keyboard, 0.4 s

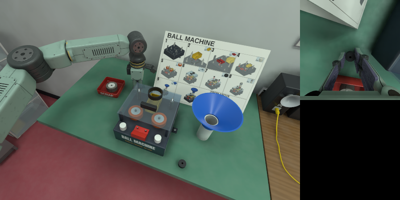R -42 534 550, 0 100 0, -5 0 -100, 25. Base. Camera 556, 2 75 67, 100 -3 0

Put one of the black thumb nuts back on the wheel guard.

> r20 q7 x25
